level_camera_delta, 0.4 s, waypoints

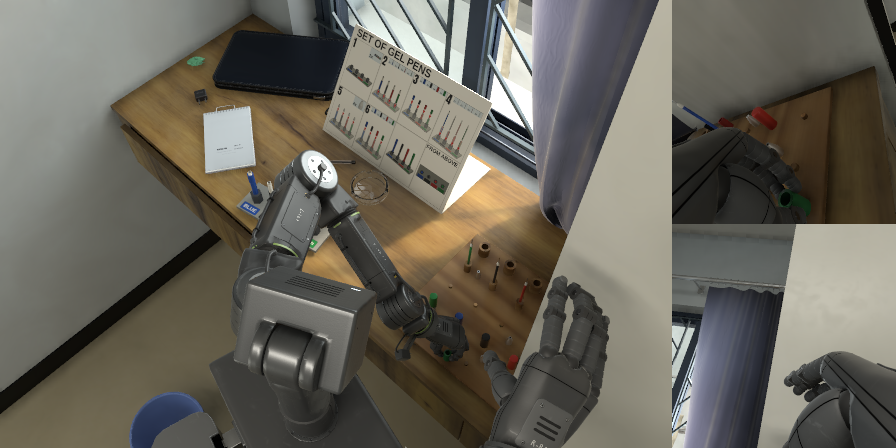R 126 525 248, 10 42 90, 58 -76 29, 81, tips 13 -10 103, 18 89 104, 3 90 105, -11 90 102, -24 88 86. L 128 1252 535, 0 100 0, -100 0 9, 11, tips 12 -27 105, 20 -49 105, 5 -52 105, -8 -34 55, -18 -33 50. Base. Camera 2165, -7 82 57, 100 8 0

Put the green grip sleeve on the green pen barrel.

R500500500t500500500 L501492501500500500498t500498499i499499500m500502500r500501499l500500499 B500500500
